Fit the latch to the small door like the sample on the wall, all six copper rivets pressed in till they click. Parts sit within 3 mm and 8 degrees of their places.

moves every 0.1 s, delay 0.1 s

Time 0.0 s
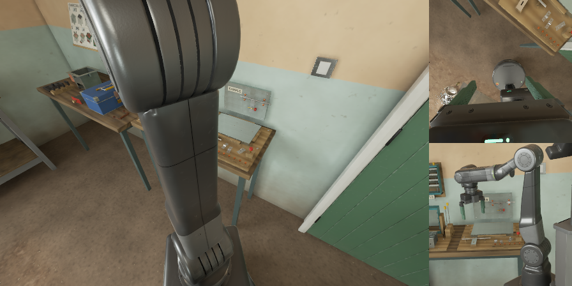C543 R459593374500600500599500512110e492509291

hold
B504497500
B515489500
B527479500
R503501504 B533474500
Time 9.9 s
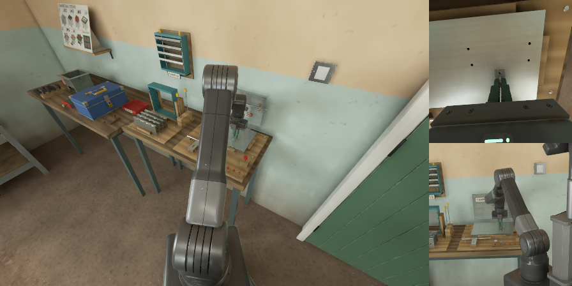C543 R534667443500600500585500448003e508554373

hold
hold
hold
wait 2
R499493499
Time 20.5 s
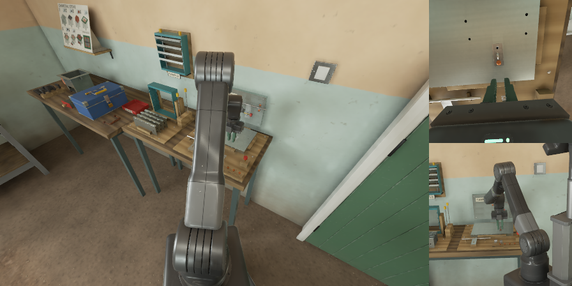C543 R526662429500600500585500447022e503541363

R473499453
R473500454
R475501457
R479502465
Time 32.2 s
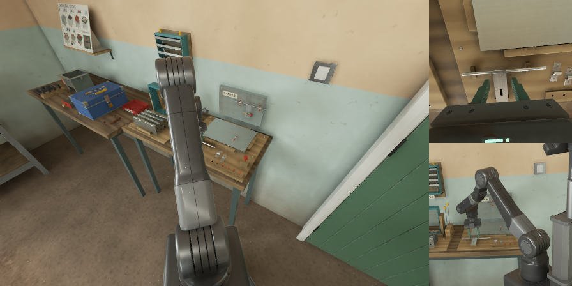C543 R479669436500600500585500447048e477548368

R500505499
R500501499
hold
R500499499500500500460
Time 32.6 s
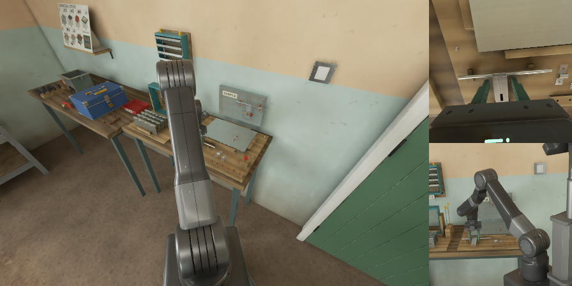C543 R479671436500600500585500447048e477549368

R500499499500500500460
R500499500500500500460
hold
R501500499500500500460
R501500499500500500490
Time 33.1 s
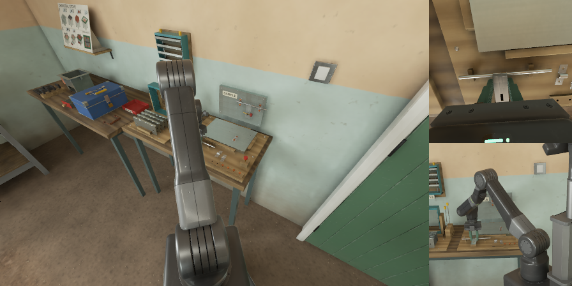C543 R479671436500600500585500447031e477549368

R500500499500500500490
R500500499500500500490
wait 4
R500494499
R502487499
R508477501
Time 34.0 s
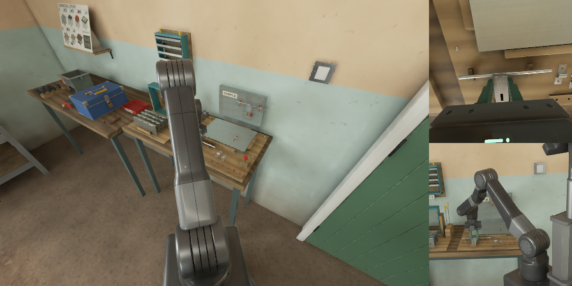C543 R479670436500600500585499447031e477549368

R516471504
R530476507
R542486509
R548495511
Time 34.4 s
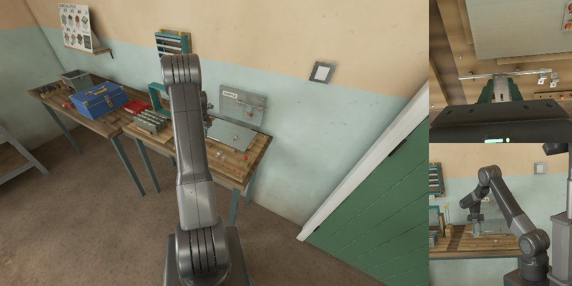C543 R491660439500600500585500447031e485545366

R549498512
R549499512
R550499512
R550499511
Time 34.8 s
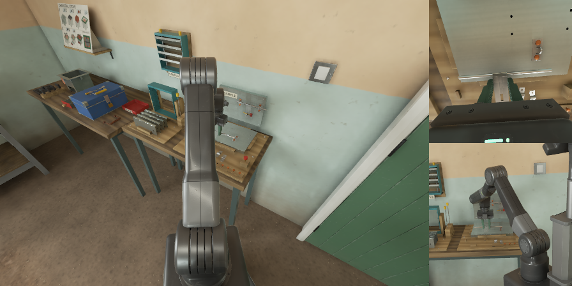C543 R509659444500600500585500447031e493547369

R549499511
R548501511
R546504511
R537505508
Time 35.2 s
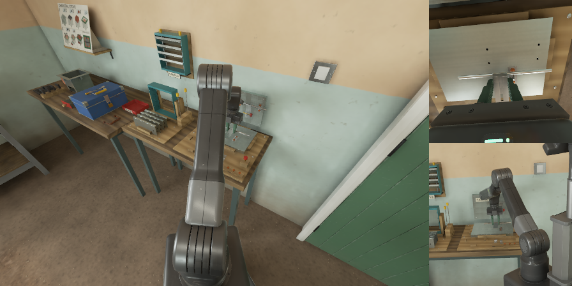C543 R533660449500600499585500448031e507555374

R525505506
R512504502
R503502500
hold
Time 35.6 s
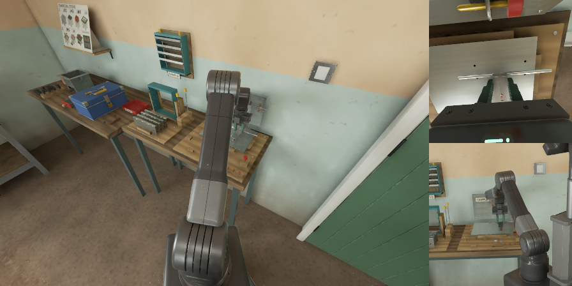C543 R540663451500600500585500447031e510559375

R499499499
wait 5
R498498499
hold
hold
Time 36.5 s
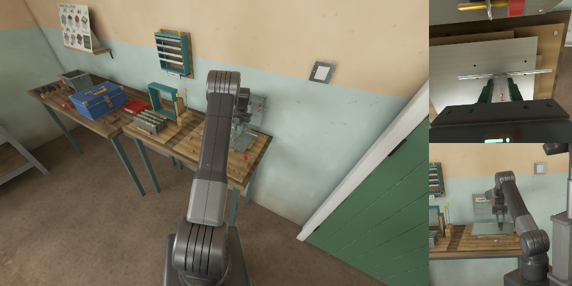C543 R540663451500600500585500447031e510559376

hold
R499499499
R499500499
R499504499
R499507499
R499509499
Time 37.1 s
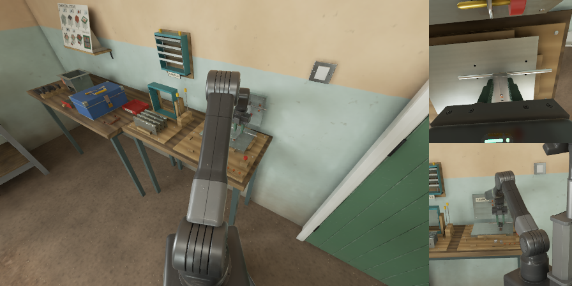C543 R539664451500600500585500447031e510559376

R499510499
R499508499501500500500
R499504499
R500500499
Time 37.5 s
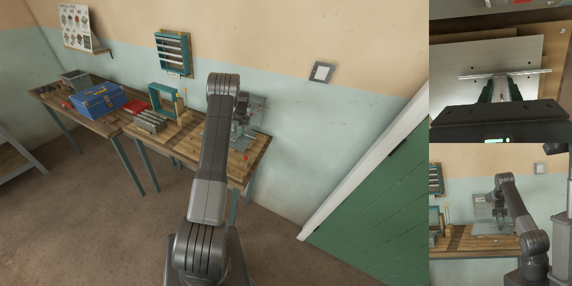C543 R539668451500600500585500447031e510561377

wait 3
R499499499500500500510
R499499499500500500509
hold
hold
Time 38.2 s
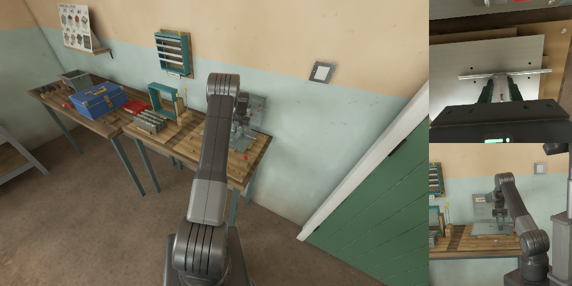C543 R539668451500600500585500447031e510561377

hold
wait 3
R499493499
R499486498500499500484
R496480495500494500500
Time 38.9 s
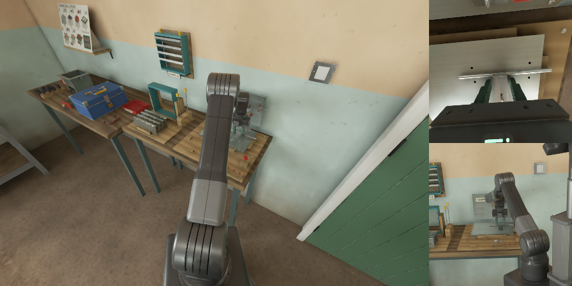C543 R539668451500600500585500447040e510561377

R491480489500488500500
R484486482500479500500
R479494476500472500500
R476499472500468500500
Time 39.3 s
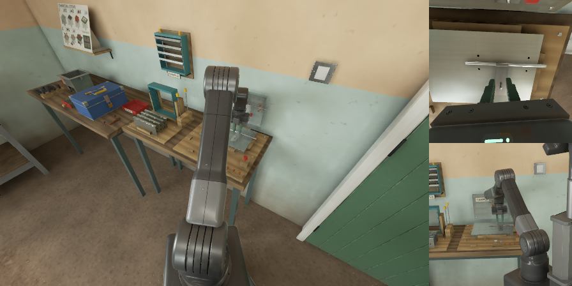C543 R535660446500600500595500469024e507551371

R476499471500466500500
R476499471500466500500
R476499472500466500500
R475499472500466500500
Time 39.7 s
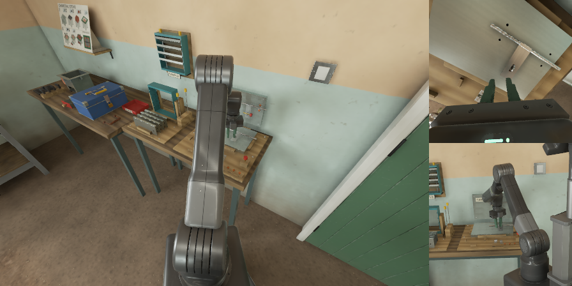C543 R526660436500600501599500512024e503544366

R476499471499466500500
R476501471499467500500
R477504473500468500500
R481505478500473500500
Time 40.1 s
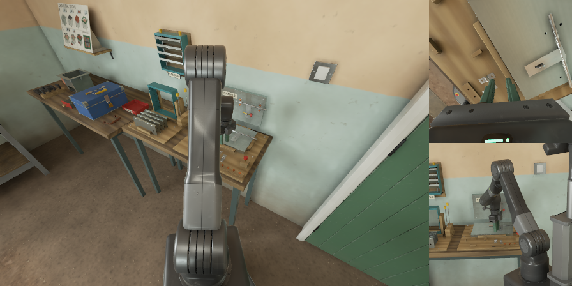C543 R514661422500600500578500563024e496536358

R486506483500480500500
R492504490500489500500
R497502496500496500500
R500501499
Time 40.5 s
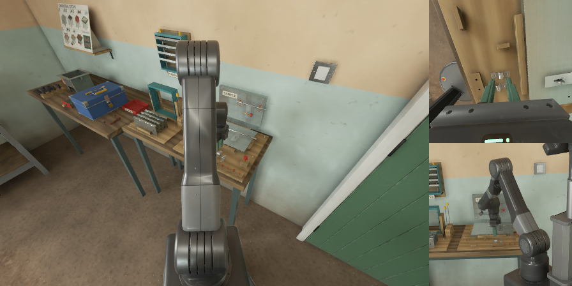C543 R509663417500600500559500581024e494535357

hold
hold
hold
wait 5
R501501499500499500500
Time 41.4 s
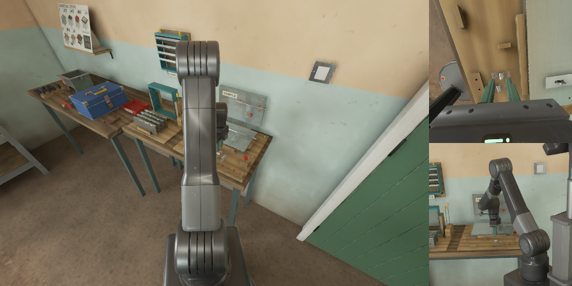C543 R509663417500600500559500581024e494535357

R501504500
R500510500
R500515500
R500518500
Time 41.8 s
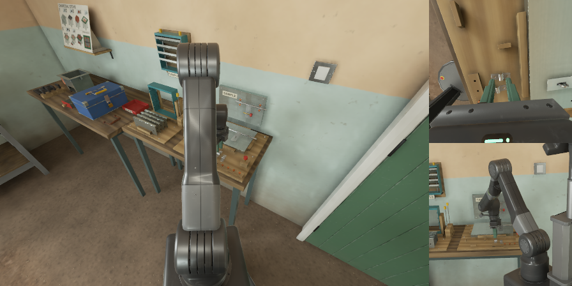C543 R509667417500600500559500581024e494537359

R500517499
R500512499
R500506499
R500502499
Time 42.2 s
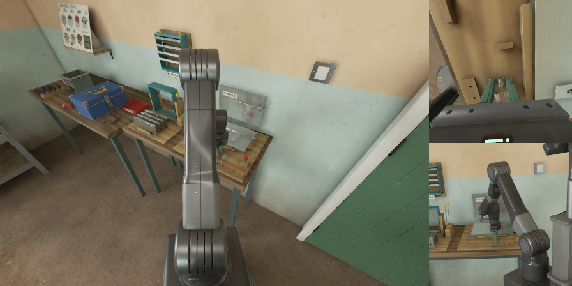C543 R509673417500600500559500581024e494541363

hold
hold
R500499500500499500476
hold
hold
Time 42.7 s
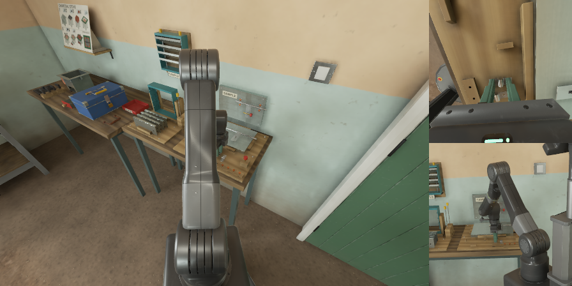C543 R510674417500600500558500581024e494541363

hold
hold
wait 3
R499494499
R500487500
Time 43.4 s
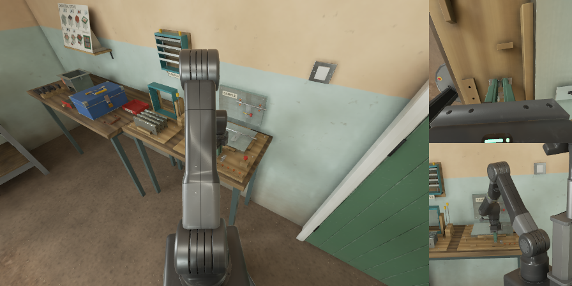C543 R510673417500600500558500582011e494541363

R502477505
R506471513
R511476526500499500500
R515486538
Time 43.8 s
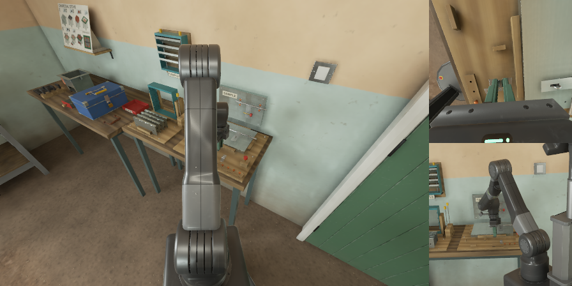C543 R511663422500600500558500582011e495538360

R517494544500498500500
R518498546
R519499546501498500500
R518500546501498500500
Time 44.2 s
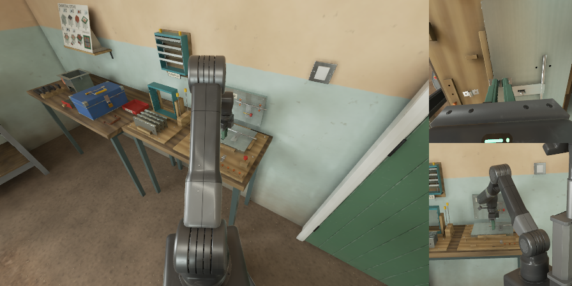C543 R520661443500600500555501583011e500549370

R518500545501498500500
R517501542500498500500
R513502534
R509504523501499500500
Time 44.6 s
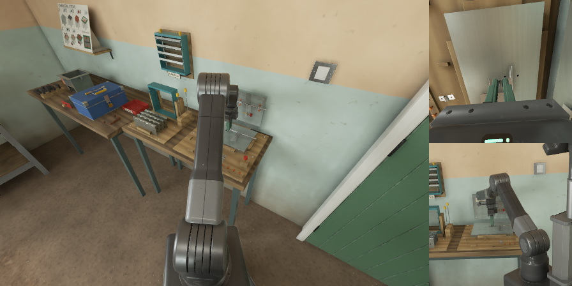C543 R526662459500600499553501585011e503561378

R504503511
R501501503
hold
hold
hold
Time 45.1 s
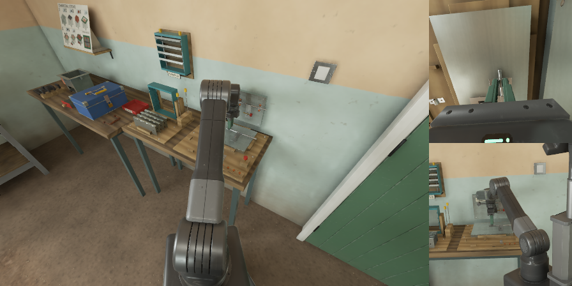C543 R528663464500600500553500585011e504568382

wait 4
R502499499
R503500498
R503503497
R502506497
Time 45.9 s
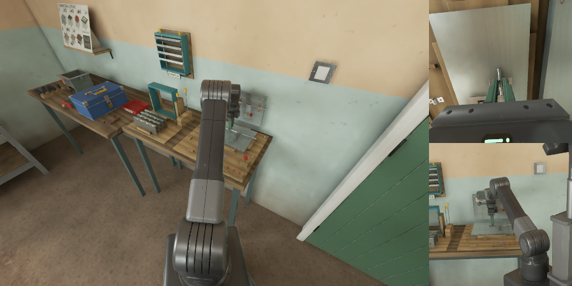C543 R529664464500600500553500585011e505568382

R501509498
R500510499
R499508499
R499504499500500500510
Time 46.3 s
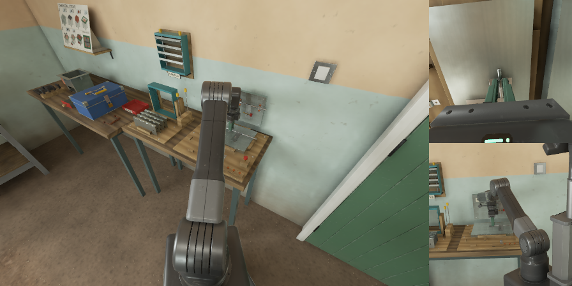C543 R530668463500600500553500585011e505570383

R499501499500500500509
hold
hold
hold
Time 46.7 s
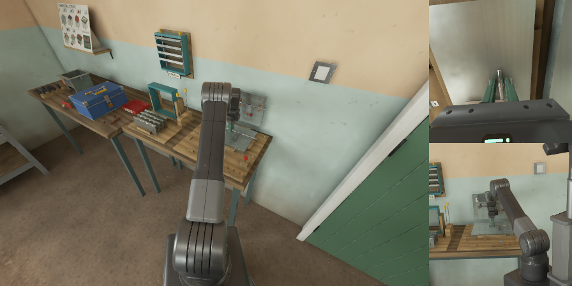C543 R529669463500600500553500585021e505571383

R500499499
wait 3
R499493499
R499486497500500500504
R497482490
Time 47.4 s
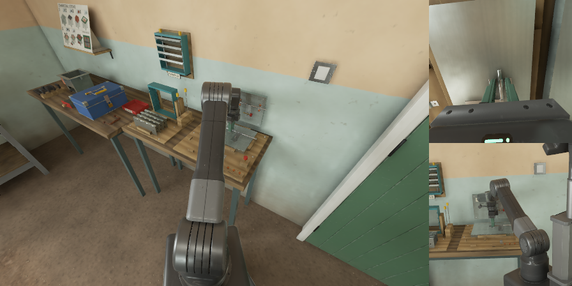C543 R530667463499600500553500585020e505569382

R495483481500499500500
R491488467
R488495455500498499500
R487498448500497499500
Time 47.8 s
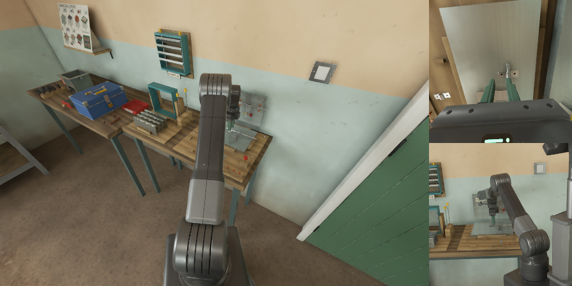C543 R528662456499600500552500586024e504559377

R487499446500497500500
R487499446
R486499446500498500500
R486500447499497500500
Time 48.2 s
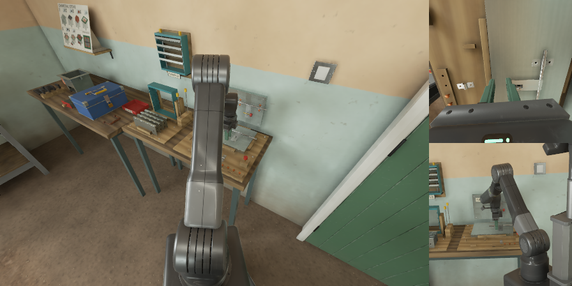C543 R521662431500600501549499587024e500540362

R486501449
R489503458499499500500
R492504468500499500500
R496503482
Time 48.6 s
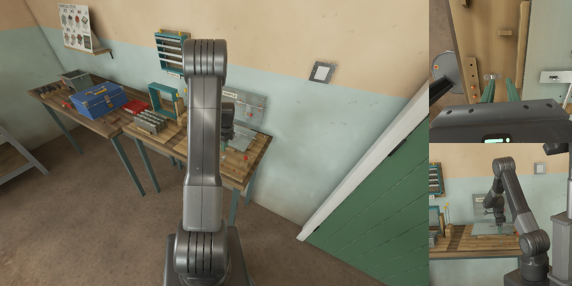C543 R517662413500600500546500589024e498534355

R498502493
hold
hold
hold
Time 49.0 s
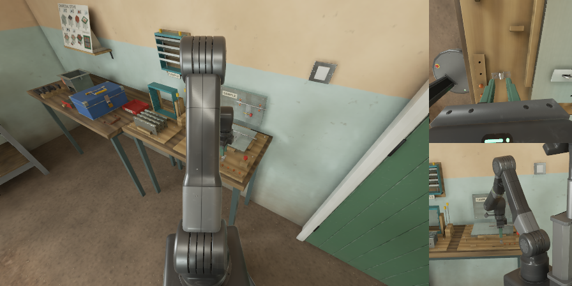C543 R515664409500600500546500589024e497532354

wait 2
R500501500500499500500
R500504500
R500510500
R500515499
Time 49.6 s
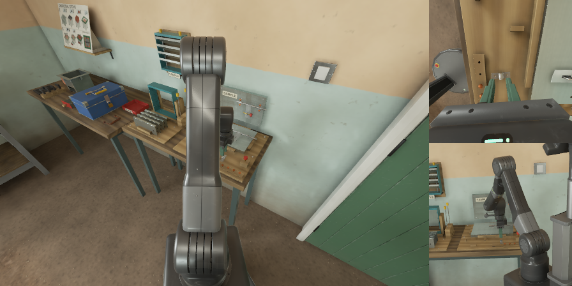C543 R515665409500600500545500589024e497534355

R500518499
R500517499
R500512499
R500506499
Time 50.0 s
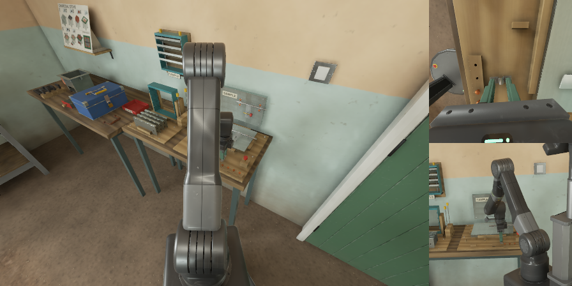C543 R515672409500600500545500589024e498537359

R500502499
hold
R500499500500500500476
hold
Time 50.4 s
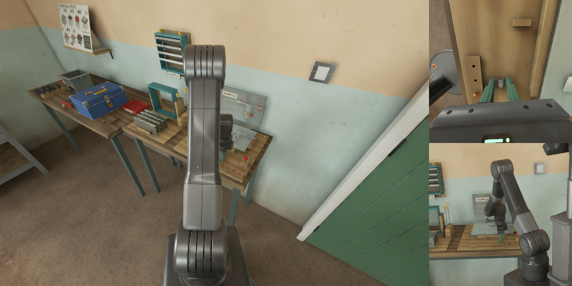C543 R516673409500600500545500589024e498538360

hold
hold
hold
hold
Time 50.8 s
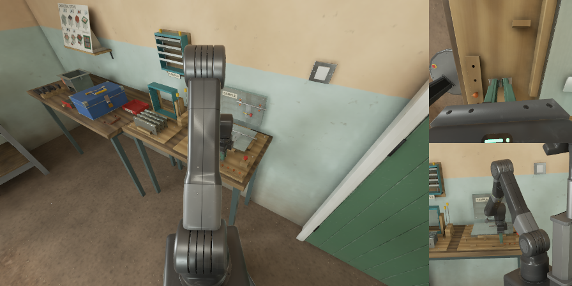C543 R516673409500600500545500589011e498538360

hold
hold
R500494499
R501486500
R506476505
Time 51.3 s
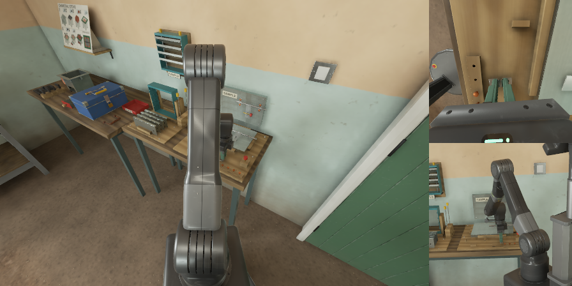C543 R516671409500600500545500589011e498537358

R513470512500501500500
R523476522500502500500
R532487531500502500500
R536495536500502500500
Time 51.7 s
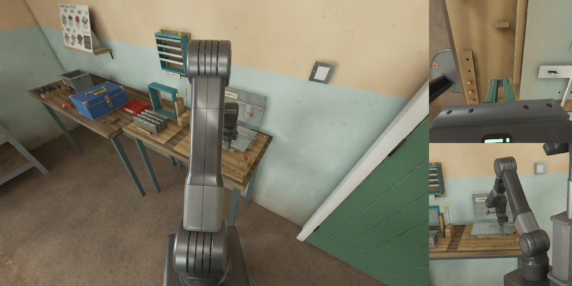C543 R523662417500600500546500589011e501535356

R537498537500503500500
R538499536
R538500536501502500500
R537500537501503499500
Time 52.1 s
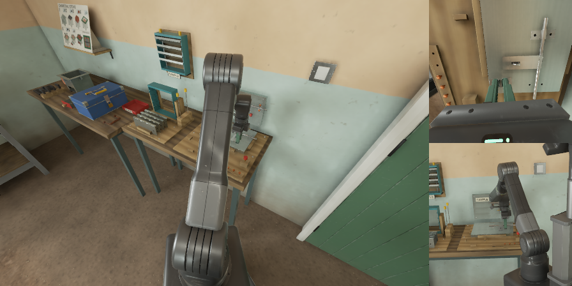C543 R539661432499600499549501587011e509544364

R535501535
R528503528501502500500
R520504520501502500500
R511503510
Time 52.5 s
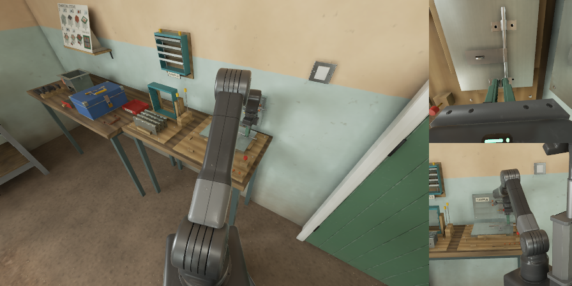C543 R554663447499600500553500585011e518559374

R503501503
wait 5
R499499499
hold
hold
hold
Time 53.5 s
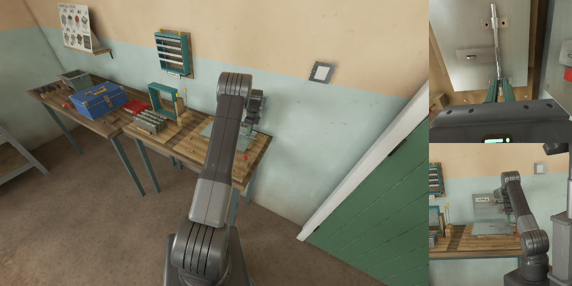C543 R555663448500600500553500585011e519560375

R499499499
hold
R498499499
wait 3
R501499498
R502500497
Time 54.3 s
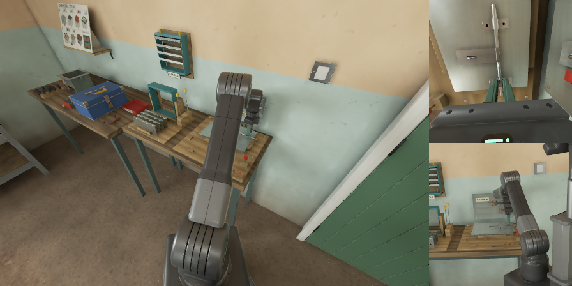C543 R555663448500600500553500585011e518560375

R502503496
R501506497
R501509498
R500509499
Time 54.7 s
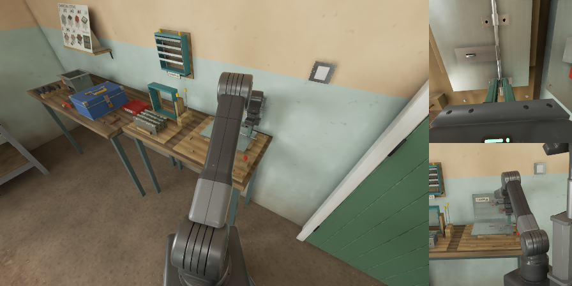C543 R555665447500600500553500585011e519560375

R499507499
R499504499500500500510
R499501499500500500509
hold
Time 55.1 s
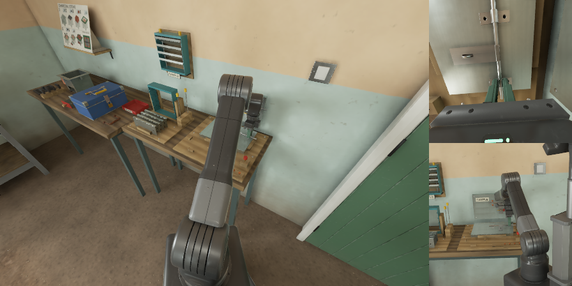C543 R556668447500600500553500585011e520562376

hold
hold
hold
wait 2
R500493499
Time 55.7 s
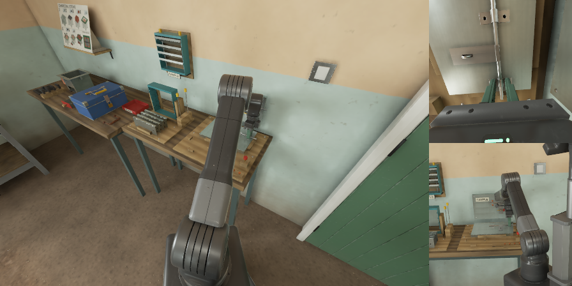C543 R556669447500600500553500585020e520562376

R499488498500500500503
R495483494500504500500
R490483487500509500500
R482488477500518500500
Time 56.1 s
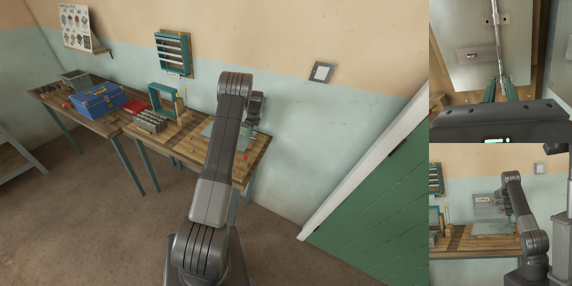C543 R554664445500600500556500583020e519559374

R476495468500526500503
R471499464500530500500
R470499462500531500500
R470499461500531500500
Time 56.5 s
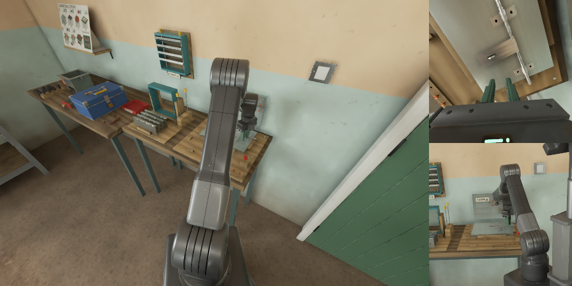C543 R544662432500600500583500556023e514548367

R471499461500531500500
R470499461499532500500
R470499462499532500500
R470499462500531500500
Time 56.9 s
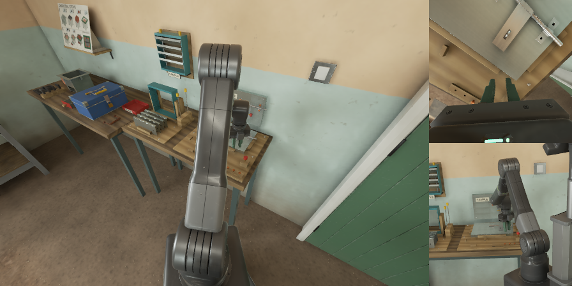C543 R530662414500600500600500506023e505535356

R471500461500531500500
R471501462500531501500
R472502464500530501500
R478503471500524500500
